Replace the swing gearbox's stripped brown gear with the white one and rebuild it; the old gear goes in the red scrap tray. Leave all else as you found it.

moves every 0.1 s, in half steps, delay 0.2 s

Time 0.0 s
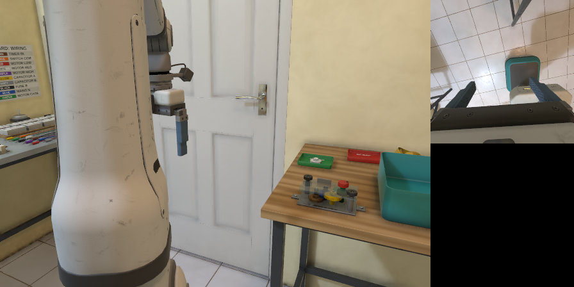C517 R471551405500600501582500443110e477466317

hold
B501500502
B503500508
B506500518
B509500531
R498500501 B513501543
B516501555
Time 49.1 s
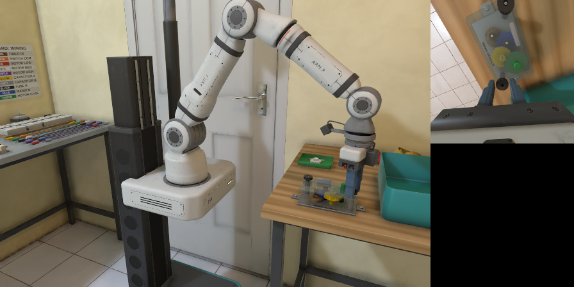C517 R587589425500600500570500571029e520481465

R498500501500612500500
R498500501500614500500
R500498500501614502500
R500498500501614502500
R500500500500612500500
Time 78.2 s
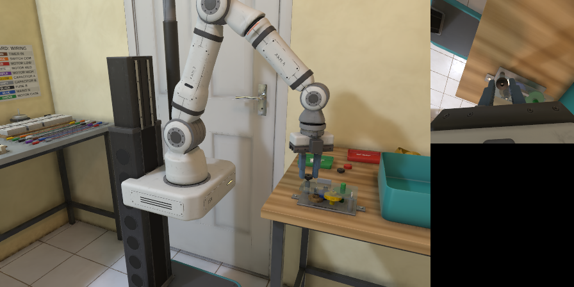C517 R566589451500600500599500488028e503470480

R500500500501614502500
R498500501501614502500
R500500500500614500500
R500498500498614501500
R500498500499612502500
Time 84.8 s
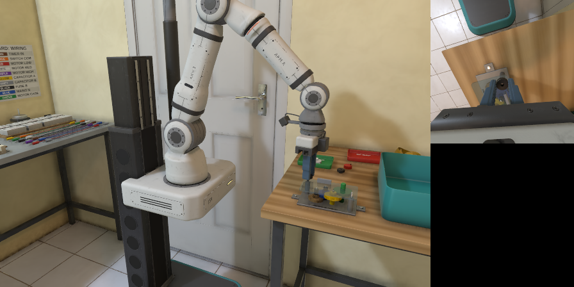C517 R566589451500600500559500580023e502470480

R498500501500500500505
hold
hold
R500500500500526500500
R502500499500570500500
R502500499500602500500
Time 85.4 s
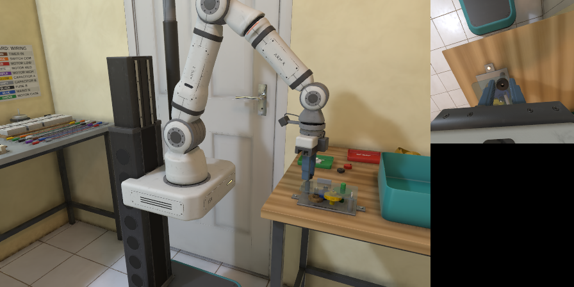C517 R566589451500600500561500580028e502470480

R500500500500612500500
R500500500501614502500
R500500500501614502500
R500500500498614501500
R500500500498614501500
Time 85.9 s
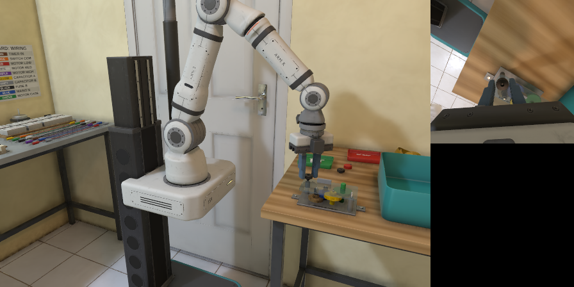C517 R566589451500600501600500498028e503470479

R500498500500612500500
R500500500500612500500
R498500501499614502500
R500500500501614502500
R500500500500588500500
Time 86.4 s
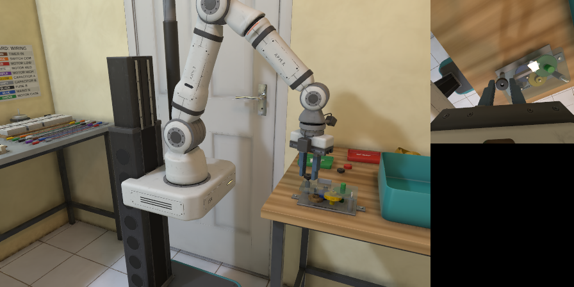C517 R566589451500600500549500413028e503470480

R500500500500544500500
R500498500500512500500
hold
hold
R500500500500500500471
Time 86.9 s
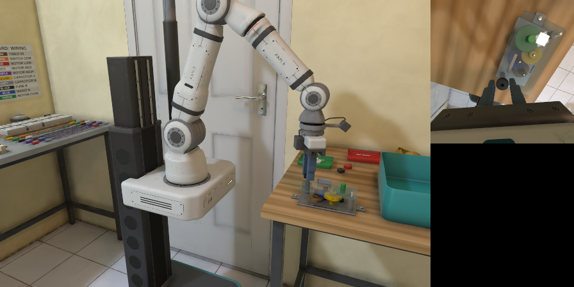C517 R566589451500600500500500400028e503470479

hold
hold
hold
R500500500500474500500
R500500500500430500500
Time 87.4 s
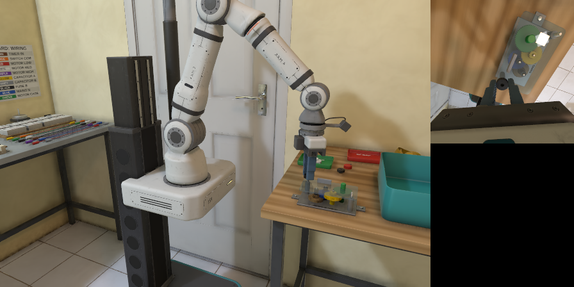C517 R566589451500600500500500400023e503470479

R500498500500398500500
R500498500500388500500
R500498500500388500500
R500496500502388499500
R500496500501386498500
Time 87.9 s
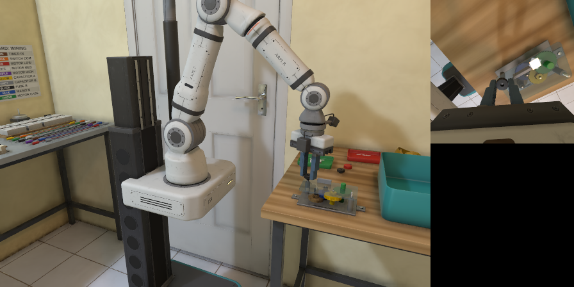C517 R566589451499600500575500434023e503470480

R500496500501386498500
R500496500500386500500
R500494500500386500500
R500494500502386499500
R500494500502388499500
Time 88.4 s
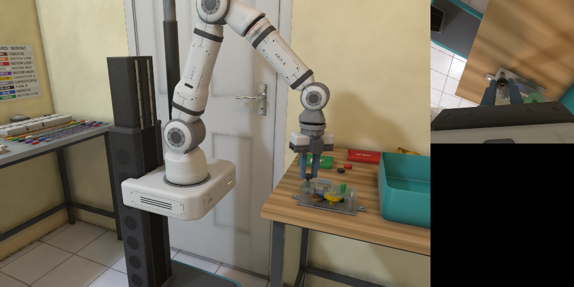C517 R566589451500600500595500532023e503470480

R498498501500412500500
R500500500500456500500
hold
hold
R498500501500500500500
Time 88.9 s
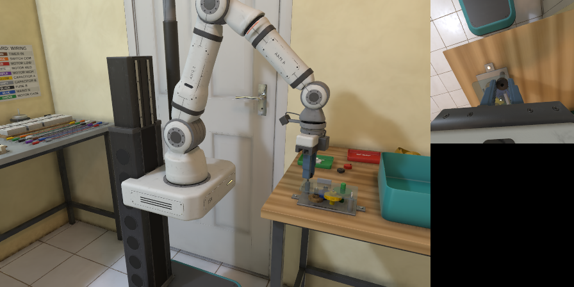C517 R566588451500600500560500580023e502470480

hold
R501490502500514500500
R504474507500540500500
R510470530500558500500
R518482561500564500500
R525494587500564500500
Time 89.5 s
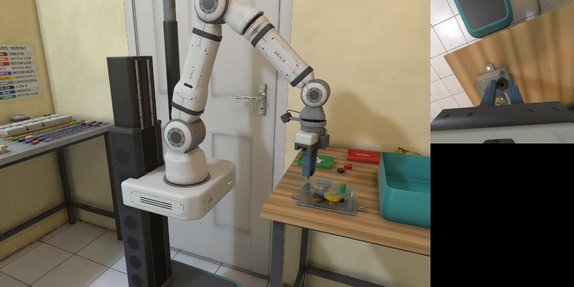C517 R566585453500600500574500568023e500469482

R528498600500566500500
R530500606500566500500
R532504607500566500500
R531520602500566500500
R526544592502564499500
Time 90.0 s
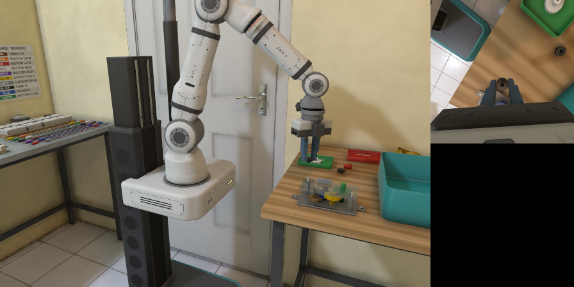C517 R573584477500600499599500514023e502469489

R521564571502564499500
R513572542500566500500
R505564517500554500500
R499546504502532499500
R498526501502514499500
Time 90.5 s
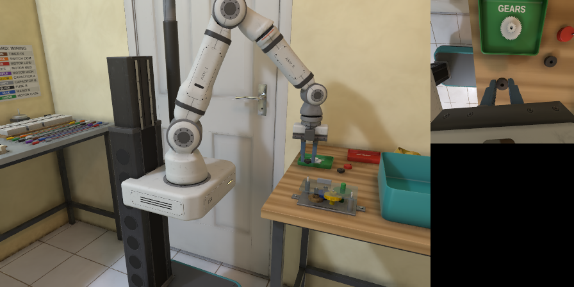C517 R579597495500600499590500457023e515474494

hold
hold
R500502500500500500510
R500502500500500500508
hold
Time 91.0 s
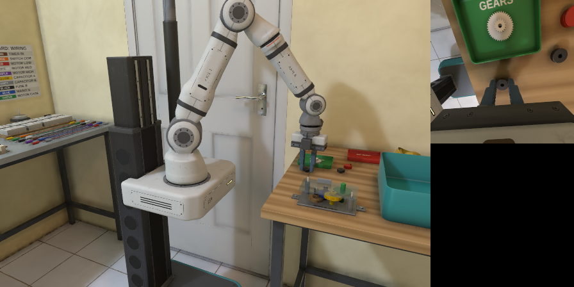C517 R579602495500600500585500448023e517475493

hold
R500494500500504500500
R502478499500522500500
R501458496498544501500
R499436480498556501500
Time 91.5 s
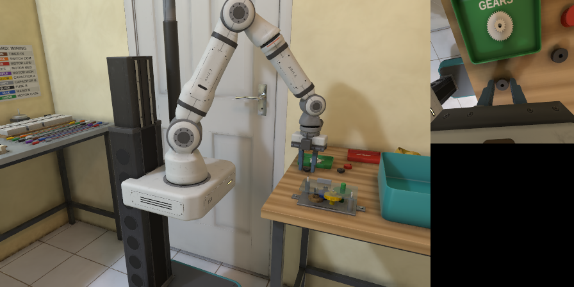C517 R579602495500600500584500445031e516475493

R496428462500558500500
R496440437500556500500
R495462417500556500500
R496482404501556502500
R493494401501556502500
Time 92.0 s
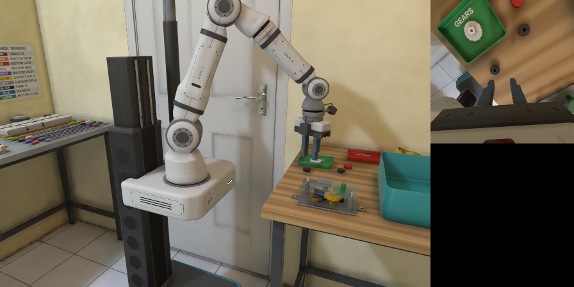C517 R578586485500600500547500412031e506471489

R495500400498556501500
R495502402498558501500
R494502404498558501500
R493502411498556501500
R494508431498556501500
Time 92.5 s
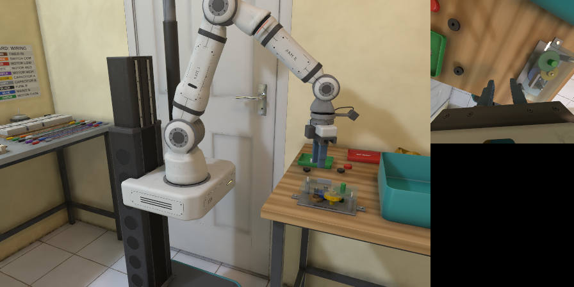C517 R577585459500600501496501400031e507472481

R497518455498552501500
R499526480498532501500
R500528494
R500518500
hold
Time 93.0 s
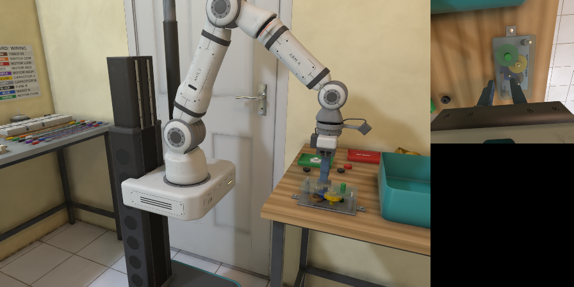C517 R576589446500600500457500410031e511474476

hold
hold
R500500500500500500469
hold
hold
hold
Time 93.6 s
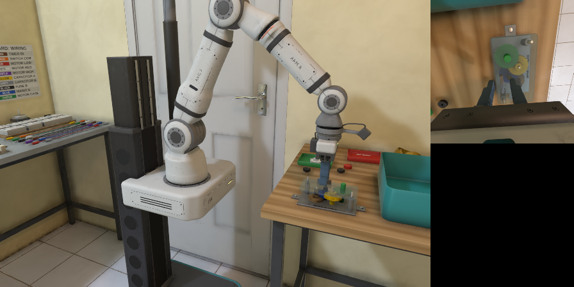C517 R576591446500600500457500410031e511474475

hold
hold
R500500500
hold
R500496500
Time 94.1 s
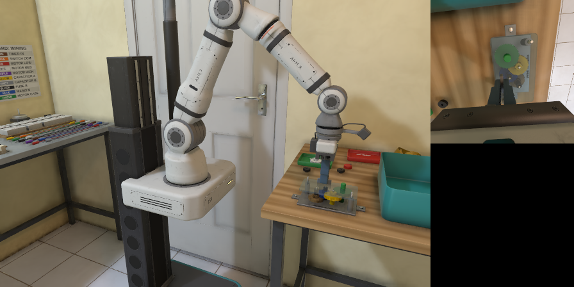C517 R576591446500600500457500410005e511474475

R500482500
R502466501
R509462512
R522470527
R540484550
R556494566
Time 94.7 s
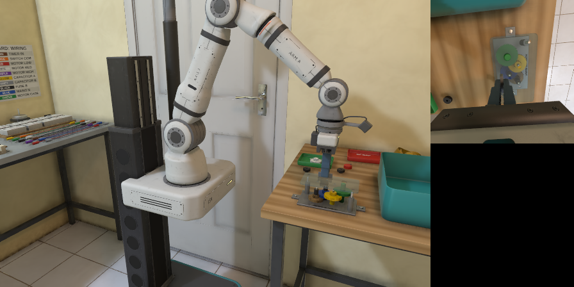C517 R577585448500600500457500410005e509473478

R560502573
R555510568
R537532546
R518558522
R506570507
